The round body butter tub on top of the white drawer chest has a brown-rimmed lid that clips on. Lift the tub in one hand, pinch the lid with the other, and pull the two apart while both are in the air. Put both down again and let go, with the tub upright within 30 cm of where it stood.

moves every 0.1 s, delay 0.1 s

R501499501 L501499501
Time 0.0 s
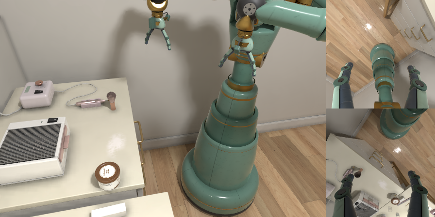C537 R494582451500600500583500445083t500451596i500549597e484547513 L553581404500600500416500555083t500550596i500451597e613546387

R501499500500498500500
R500499499500494500500
R499499497500487500500
R498500495500479500500 L502500500
R496500494500473500500
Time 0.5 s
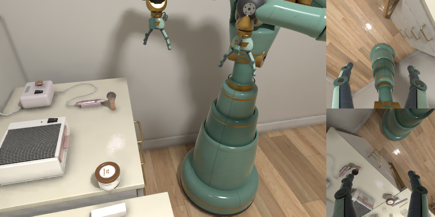C537 R493582450500600500591500457083t500451596i500549597e484547512 L552581404500600500416500555083t500550596i500451597e613546387

R495499493501468500500
R494499492501466501500
R494500493501465501500
R494500493501465500500
R492499493502465501500 L501499501
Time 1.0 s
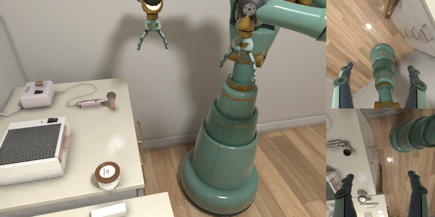C537 R490582446499600502598500518083t500450596i500549597e483548508 L553581404500600500416500555083t500550596i500451597e613546387

R491499493502465502500
R490499493503465502500
R489499492503465503500
R488499492503465504500
R486499490503466504500
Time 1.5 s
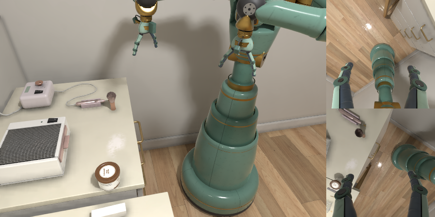C537 R483582442494600505567501574083t500450596i500549597e483549503 L553581404500600500416500555083t500550596i500451597e613546387

R485499489503466505500
R484498487502465507500e500496488
R482497484501466508500e500495489
R482496481500466509500
R482496479500466510500
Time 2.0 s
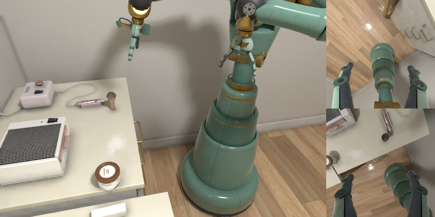C537 R473582434479598501509501600083t500450596i500549597e483547497 L553581404500600500416500555083t500550596i500451597e613546387

R482495476499467511500
R483494472496468512500
R485492468494468513500
R487491465493468513500
R490489462491469513500
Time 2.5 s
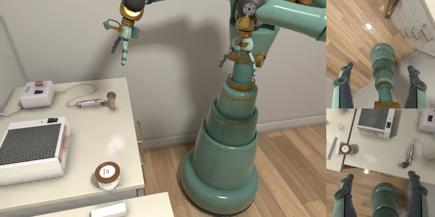C537 R463579418464591477449501586083t500450596i500549597e483547491 L553581404500600500416500555083t500550596i500451597e613546387

R493486460488470513500
R496483459485472513500
R499480458482473512500
R503476458479474511500
R506473459477477511500
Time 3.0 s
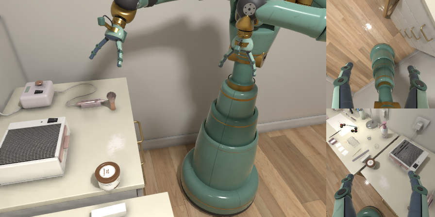C537 R460570395468570436412502547083t500450596i500549597e484547485 L553581404500600500416500555083t500550596i500451597e613546387

R506472463477480509500
R507472468478483507500
R506478477482488505500
R504486487489493503500
R503492494494497502500
